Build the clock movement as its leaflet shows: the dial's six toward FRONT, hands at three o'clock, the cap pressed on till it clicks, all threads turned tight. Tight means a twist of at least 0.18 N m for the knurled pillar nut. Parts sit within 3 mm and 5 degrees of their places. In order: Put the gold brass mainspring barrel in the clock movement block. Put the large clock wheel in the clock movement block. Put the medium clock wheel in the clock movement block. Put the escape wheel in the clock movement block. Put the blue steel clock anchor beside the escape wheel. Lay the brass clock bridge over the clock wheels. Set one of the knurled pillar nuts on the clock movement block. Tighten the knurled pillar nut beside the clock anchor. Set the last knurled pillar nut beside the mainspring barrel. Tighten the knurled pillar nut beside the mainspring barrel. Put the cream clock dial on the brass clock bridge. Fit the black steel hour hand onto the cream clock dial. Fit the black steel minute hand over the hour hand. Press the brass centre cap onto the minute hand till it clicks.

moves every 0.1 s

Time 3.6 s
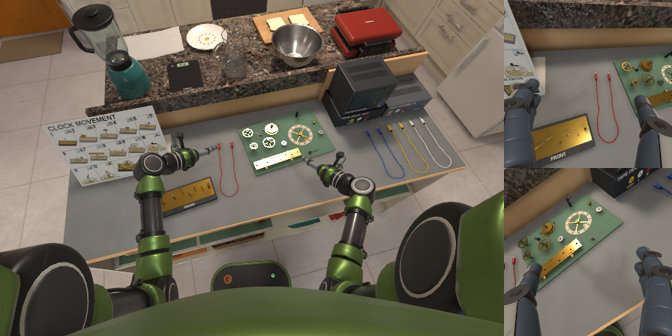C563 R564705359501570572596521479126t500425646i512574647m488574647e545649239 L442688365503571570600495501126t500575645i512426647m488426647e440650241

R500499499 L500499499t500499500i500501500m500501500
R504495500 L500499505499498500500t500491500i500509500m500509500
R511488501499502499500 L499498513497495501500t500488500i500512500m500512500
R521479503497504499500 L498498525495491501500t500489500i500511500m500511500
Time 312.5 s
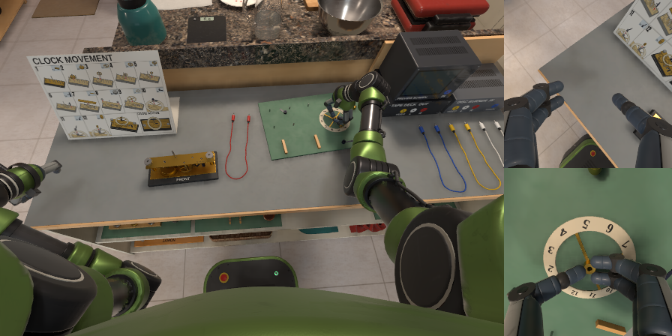C563 R580692403500600500564500423005t500489630i512512632m488510631e567628307 L356642313459584536566500575067t500543645i512459647m488459647e427649249

Rt500503498i500497498m500498498
Rt500505497i500497498m500498498
hold
R500499499t500504498
R500498499i500496498m500497498
R500498499t500502500i500497498
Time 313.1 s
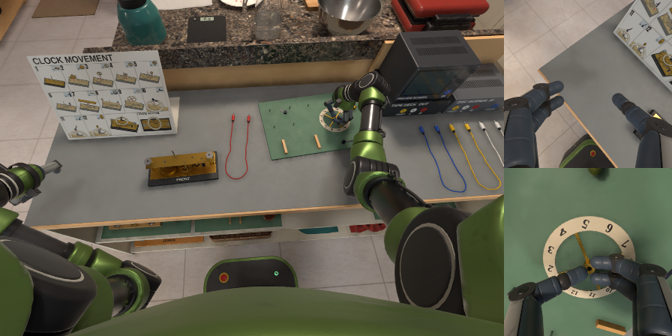C563 R580692403500600500564500423003t500491627i512511631m488510631e567628307 L356642313459584536566500575067t500543645i512459647m488459647e427649249

R500497499
R500496499
R500494499
R500493499
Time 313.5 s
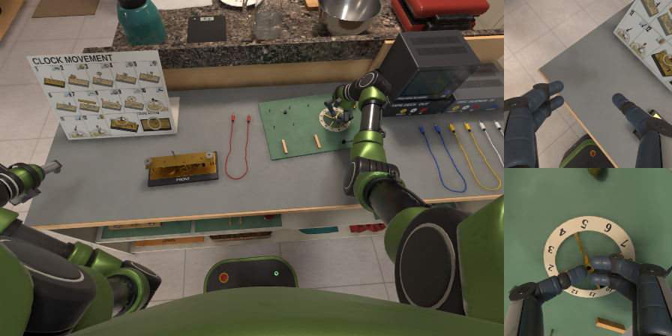C563 R580691403500600500564500423002t500491628i512511631m488509630e567629307 L356642313459584536566500575067t500543645i512459647m488459647e427649248

R500492499
R500491499
R500490499t500503498i500497499m500498500
R500490499t500504497m500498499
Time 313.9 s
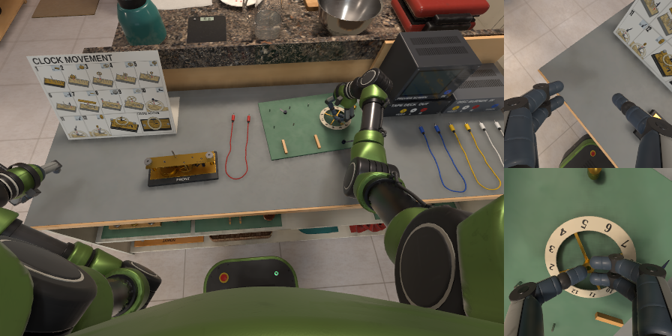C563 R580689403500600500564500423002t500490629i512511630m488509630e567629306 L356642313459584536566500575067t500543645i512459647m488459647e427649248

R500491499t500505497i500496499
R500493499m500497499
R500495499i500496498
R500497499
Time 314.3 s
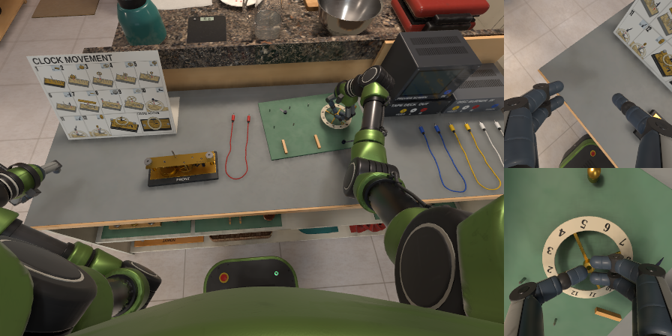C563 R580686403500600500564500423002t500491628i512511631m488509631e567629306 L356642313459584536566500575067t500543645i512459647m488459647e427649248

Rm500497498
hold
hold
R500495499501495499500
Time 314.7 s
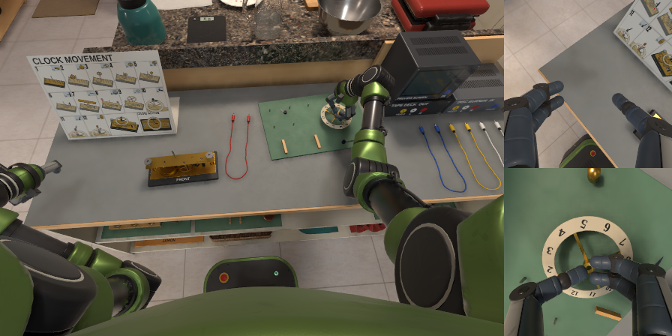C563 R580686403500600500564500423002t500491628i512511631m488509631e567629306 L356642313459584536566500575067t500543645i512459647m488459647e427649248

R499492499502490497500
R496488499504484495500
R492487499505479494500
R485486499507474492500
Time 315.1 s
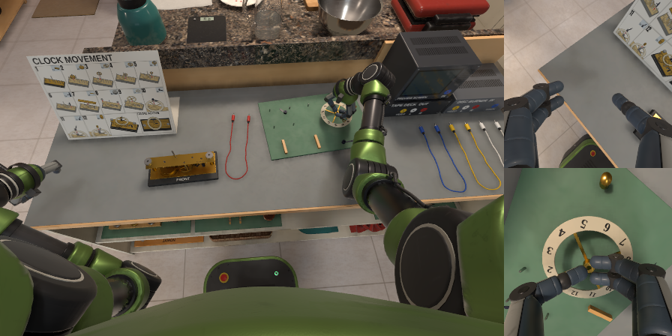C563 R579683403505600505576499435002t500491628i512511631m488509631e566629306 L356642313459584536566500575067t500543645i512459647m488459647e427649248

R478487499508471491500
R471489499508469490500
R466490500507468490500
R462492500507467490500
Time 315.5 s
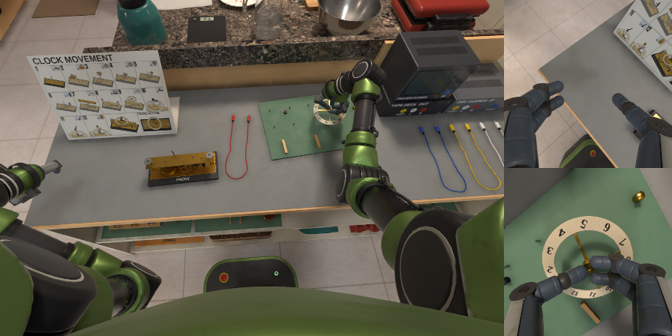C563 R570679404513598518594493467002t500491628i512511631m488509631e561632304 L356642313459584536566500575067t500543645i512459647m488459647e427649249

R459493500507467491500
R457494500506467491500
R456494500506467491500
R455497500506467491500
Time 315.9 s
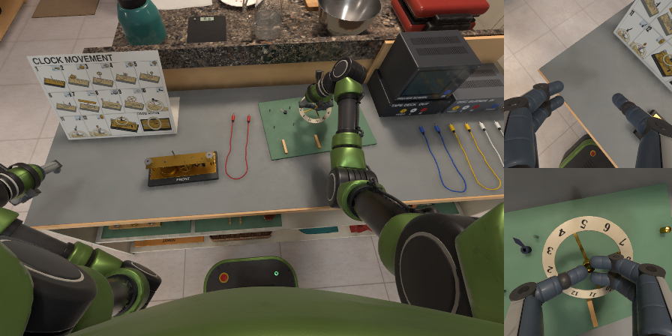C563 R555677404514594531598483506002t500491628i512511631m488509631e555633303 L356642313459584536566500575067t500543645i512459647m488459647e427649249

R454498499505467491500
R453499499505466491500
R453499499505466491500
R453500498505467491500 L501499499
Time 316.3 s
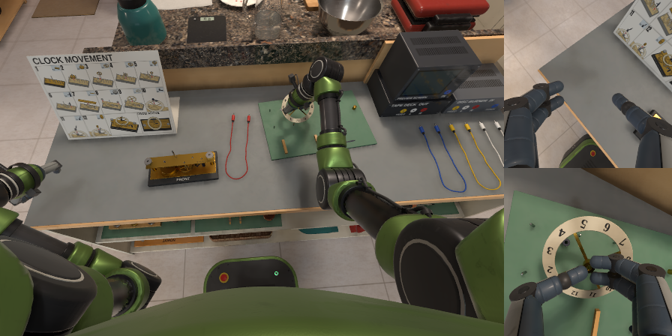C563 R539676405510590543585470544002t500491628i512511631m488509631e549633303 L356642313459584536566500575067t500543645i512459647m488459647e427649249

R453501497504467491500
R453502496504467491500
R454502496504466491500
R454502495504466491500t500505496m500498499
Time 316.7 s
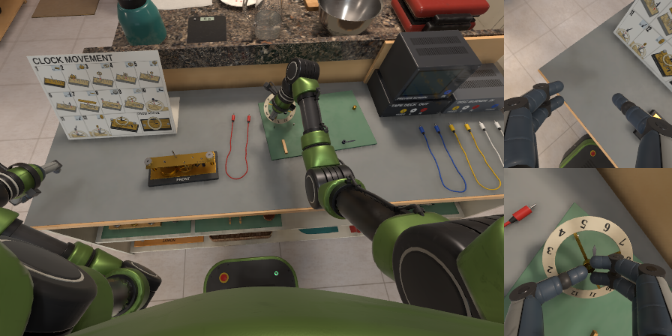C563 R521677404500587550556459572002t500491628i512511631m488509631e543632304 L356642313459584536566500575067t500543645i512459647m488459647e427649248

R455502494504467491500
R456502492504467491500
R456501490504467491500
R457500489504466491500
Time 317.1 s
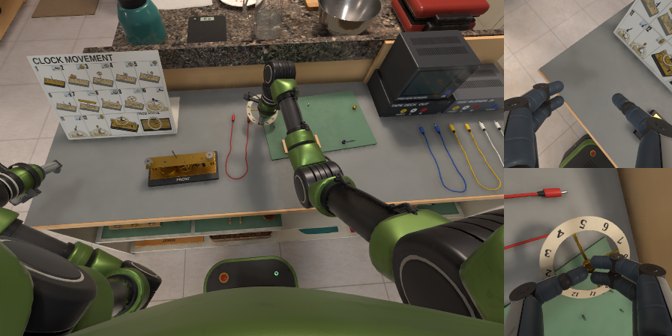C563 R507678403491585552523451584002t500492627i512511632m488510631e536630305 L356642313459584536566500575067t500543645i512459647m488459647e427649248

R458499488504466491500
R459498486504466491500
R459496485505467491500
R460494484505467492500
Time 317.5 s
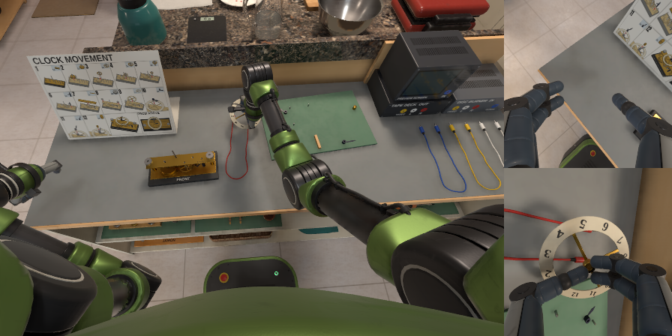C563 R490678398477584549477447581002t500492627i512512632m488510631e529629304 L356642313459584536566500575067t500543645i512459647m488459647e427649248

R461492483505467492500
R462490481505467492500
R461488480506466492500
R462487478506466492500
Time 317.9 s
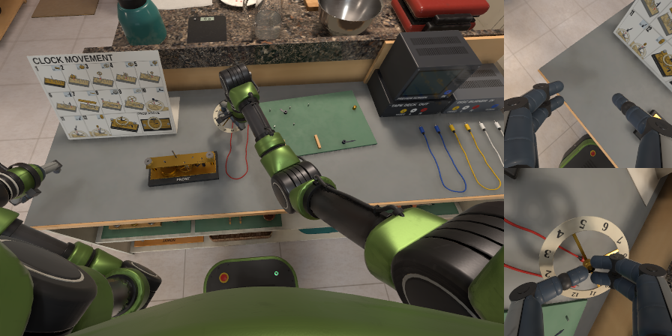C563 R475675392467584543441446560002t500492627i512512632m488510631e523629302 L357642313459584536566500575067t500543645i512459647m488459647e427649248

R462485477506466492500
R463482476505467492500
R463480475505467491500t500504498i500494496m500496498
R463479473505467491500
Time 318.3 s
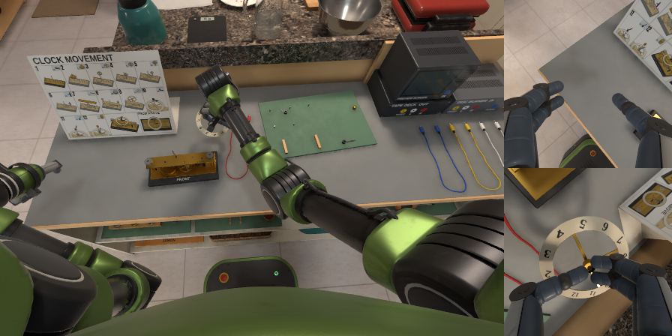C563 R461669384460585533417451527002t500492627i512512632m488510631e516628300 L357642313459584536566500575067t500543645i512459647m488459647e427649249

R463478471504466491500
R464478469503466491500
R464478467503467490500
R464482463503467489500
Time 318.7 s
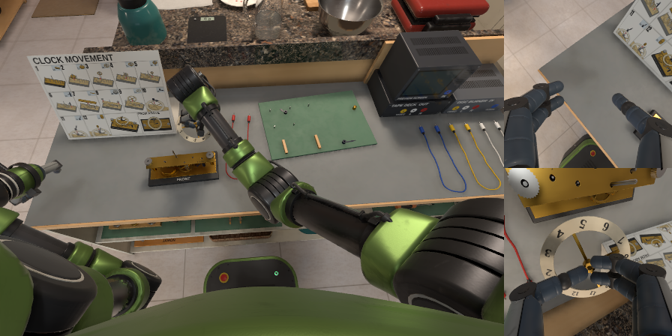C563 R449663375458589521409459493002t500491627i512511631m488510631e509626297 L357642313459584536566500575067t500543645i512459647m488459647e427649249

R465486460502468487500
R466493458500470484500
R468498459498473482500
R474506465496478481500
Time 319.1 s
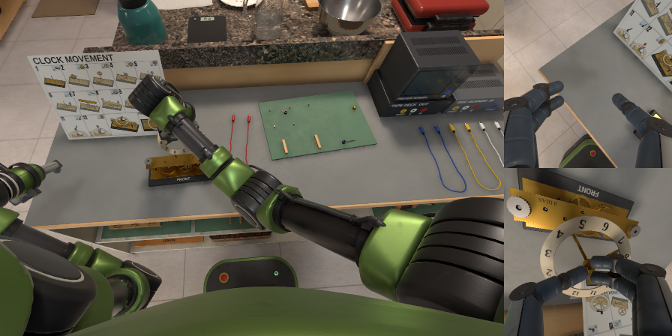C563 R435659359472596506414477454002t500491627i512511631m488510631e500623293 L357642314459584536566500575067t500543645i512459647m488459647e427649249

R482510474495485481500
R491512484495491484500
R497509492496496487500
R501505497
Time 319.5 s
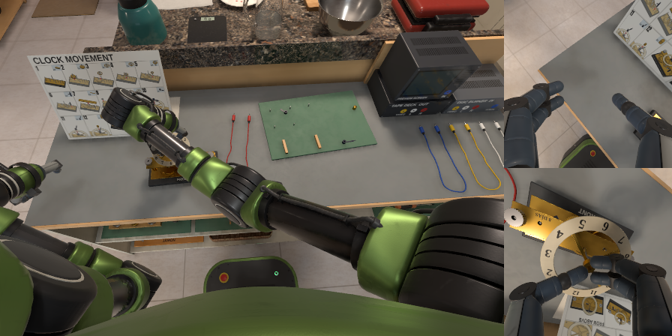C563 R431663352492600497419492443002t500491627i512511631m488510631e491614293 L357642314459584536566500575067t500543645i512459647m488459647e428649249

hold
R502500498500500499500
hold
R501499499
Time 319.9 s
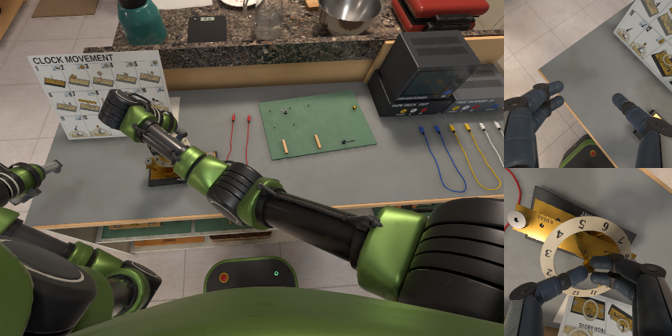C563 R431664352495600496419494442002t500491627i512511631m488510631e489613293 L357642314459584536566500575067t500543645i512459647m488459647e428649249

hold
hold
R502499499500501502500
R502499500500502504500
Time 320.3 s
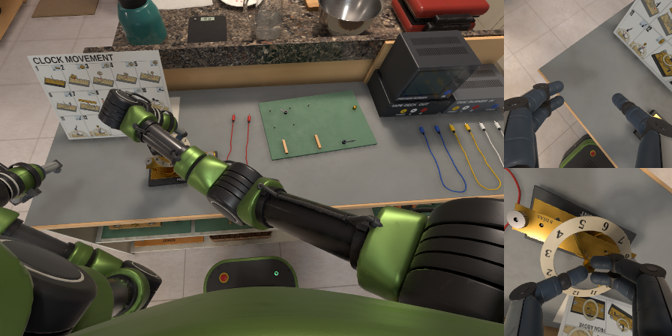C563 R431664352494600496418493443002t500491627i512511631m488510631e490613293 L357642314459584536566500575067t500543645i512459647m488459647e428649249

R503500500500503505500
R502500500500503505500
R502500499500503503500
R501500499
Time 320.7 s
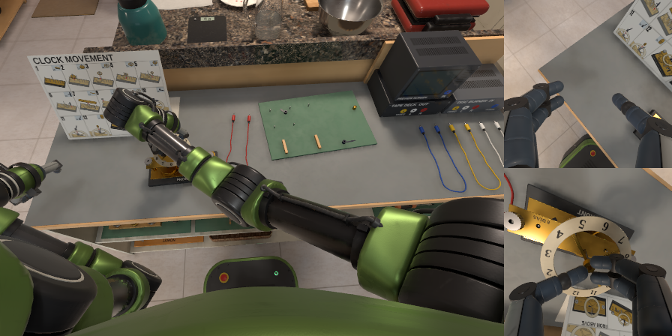C563 R431664352489599496417489446002t500491627i512511631m488510631e492615293 L357642314459584536566500575067t500543645i512459647m488459647e428649249

R501502499
R501504499
R501505499
R502505499
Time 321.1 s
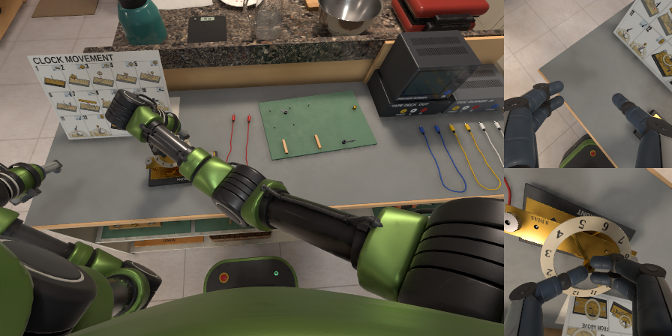C563 R431666352489599496416489446002t500491627i512511631m488510631e492615293 L357642314459584536566500575067t500543645i512459647m488459647e428649249

R501503499
R501502499
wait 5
R502499499
hold
hold
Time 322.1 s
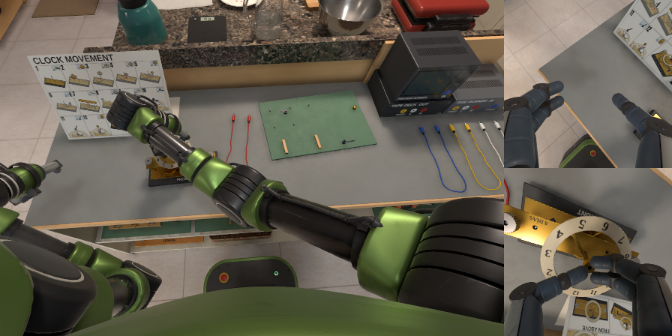C563 R431667352489599496416489446002t500491627i512511631m488510631e492616293 L357642314459584536566500575067t500543645i512459647m488459647e428649249

hold
R502503499
R502507499500500501500t500503498i500495497
R502513499
R502516499
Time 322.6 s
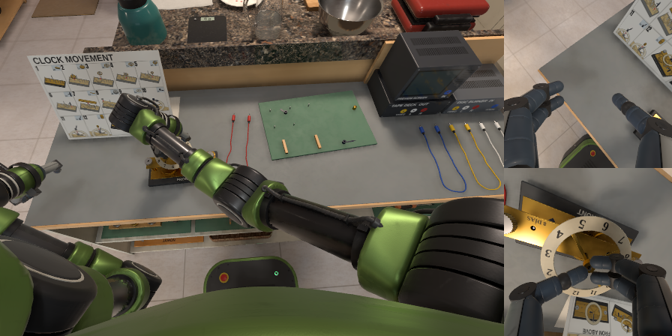C563 R431669352488599496417488446002t500491627i512511631m488510631e492616293 L357642314459584536566500575067t500543645i512459647m488459647e428649249

R502517499
R502516499
R502513498
R501509498
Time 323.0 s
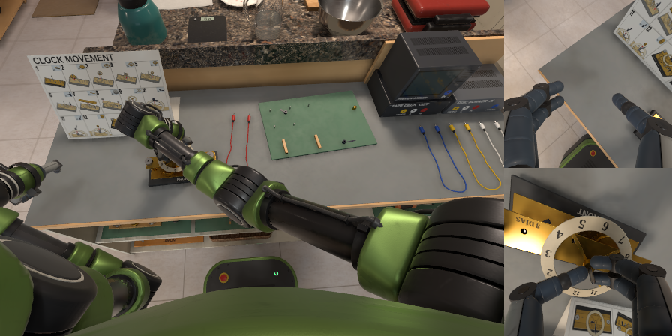C563 R431675352488599496417488446002t500491627i512511631m488510631e493616292 L357642314459584536566500575067t500543645i512459647m488459647e428649249

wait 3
R502499499t500503499i500496498m500497498
Rt500501499i500499499m500499499
Rt500499500i500501500m500501500
Rt500497500i500502500m500502500
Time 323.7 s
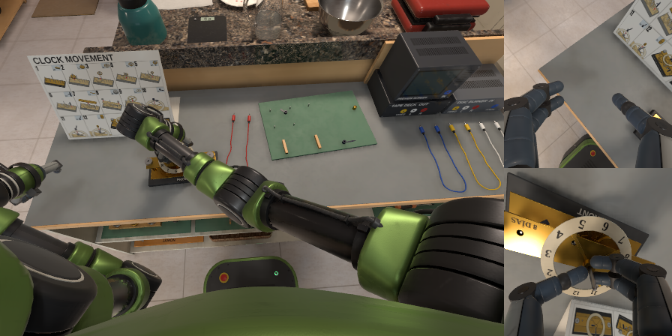C563 R431677352488599496417488446003t500491627i512511631m488510631e493616292 L357642314459584536566500575067t500543645i512459647m488459647e428649249

Rt500496500i500504500m500504500
R501499499t500495500i500505500m500505500
Rt500492501i500507499m500509499
Rt500492502i500505500
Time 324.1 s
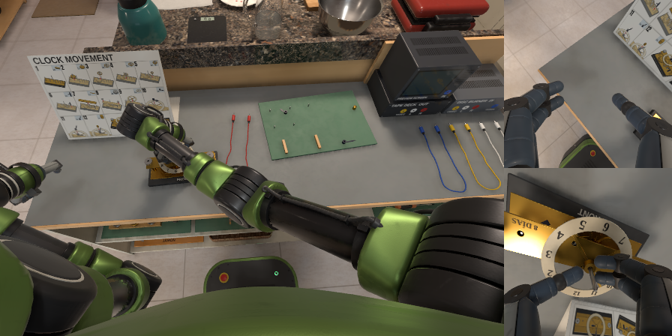C563 R431677352488599496417488446016t500484628i512517631m488517631e493616293 L357642314459584536566500575067t500543645i512459647m488459647e428649249

Rm500505500
hold
R501497499i500501500
R501489499
